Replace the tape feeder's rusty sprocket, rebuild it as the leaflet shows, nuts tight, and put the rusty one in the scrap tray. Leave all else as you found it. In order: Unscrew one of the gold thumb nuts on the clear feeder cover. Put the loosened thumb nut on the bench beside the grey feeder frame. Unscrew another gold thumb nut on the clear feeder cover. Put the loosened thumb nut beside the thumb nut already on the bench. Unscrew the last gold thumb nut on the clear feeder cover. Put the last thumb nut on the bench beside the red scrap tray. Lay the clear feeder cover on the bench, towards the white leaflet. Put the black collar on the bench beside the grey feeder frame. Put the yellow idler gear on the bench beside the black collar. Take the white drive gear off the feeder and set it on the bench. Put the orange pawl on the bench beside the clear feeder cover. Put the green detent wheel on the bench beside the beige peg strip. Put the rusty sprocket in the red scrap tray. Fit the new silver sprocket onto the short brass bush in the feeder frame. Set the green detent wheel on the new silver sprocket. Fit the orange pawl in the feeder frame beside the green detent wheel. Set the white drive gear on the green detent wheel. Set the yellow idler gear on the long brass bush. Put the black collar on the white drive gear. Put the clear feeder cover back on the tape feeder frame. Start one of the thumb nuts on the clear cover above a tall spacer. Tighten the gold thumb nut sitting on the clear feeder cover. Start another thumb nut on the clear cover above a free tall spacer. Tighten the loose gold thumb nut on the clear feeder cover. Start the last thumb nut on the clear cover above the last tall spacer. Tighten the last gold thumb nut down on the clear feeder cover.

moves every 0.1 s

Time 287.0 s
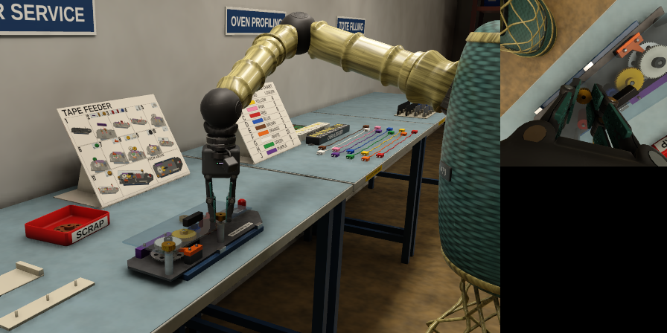C515 R484598522500600500400500495022e533503627

R500500499500483500515
R501500499500465499508
R501500499500455499500e499507502
R500500499500451500500
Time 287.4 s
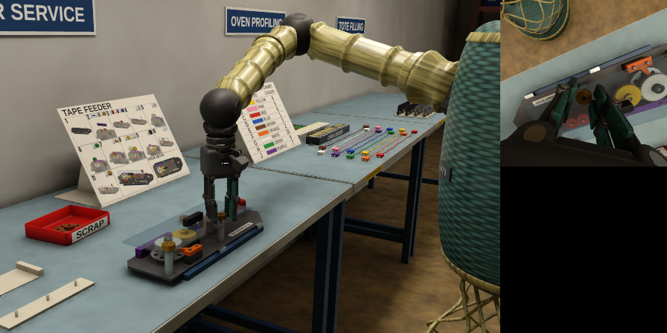C515 R485598522501600500411501454030e532504627

R500500500500449500500
R500500500499449500500e501507503
R500499500499450500500
R500500500500449500500e499507501
